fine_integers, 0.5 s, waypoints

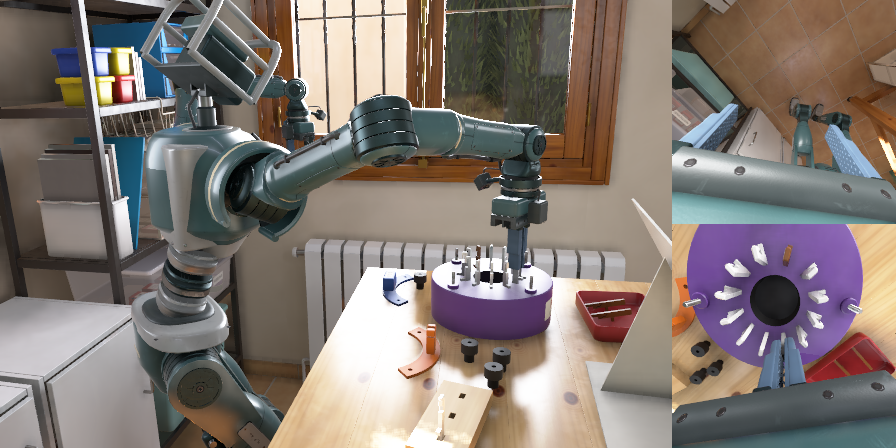R 425 -474 116, -1 -1 -100, 95 30 -1, 4. L 384 325 186, 0 0 -100, 0 -100 0, 110. Base. Camera -310 -1176 465, 46 85 -27, 88 -48 -3
42537,-47413,11570,18533,25326,-245,395,38447,32456,18615,-31415,-13,-6,11000,0,0,0

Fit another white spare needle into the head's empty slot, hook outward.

42539,-47437,10319,18536,25318,-235,0,38424,32357,18670,-31402,-16,-7,11000,-13,-5,-2
